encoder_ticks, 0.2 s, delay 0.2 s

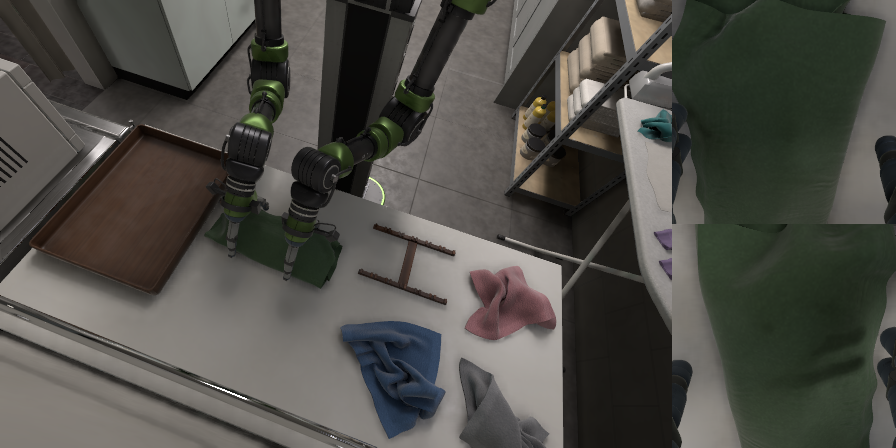R joints -18 7 105 -15 -74 -159, 549 -94 896, 2 0 -100, -100 5 -2, 126, tips 0 -75 145, 12 74 146, -12 74 147. L joints -23 10 102 -13 -73 -161, 556 50 896, 2 0 -100, 100 -5 2, 126, tips 0 75 146, 12 -74 147, -12 -74 147. Torso joints 649. Base. Camera 864 177 1628, -48 -8 -87, -32 94 9
1838,2126,3248,1883,1208,234,126,0,-75,145,12,74,146,-12,74,147,1790,2158,3208,1896,1221,219,126,0,75,146,12,-74,147,-12,-74,147,649,0,0,2048

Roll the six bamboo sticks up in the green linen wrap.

1842,2130,3216,1885,1231,237,126,0,-75,145,12,74,146,-12,74,146,1791,2156,3181,1895,1250,225,126,0,74,146,12,-74,147,-12,-73,147,649,0,0,2048
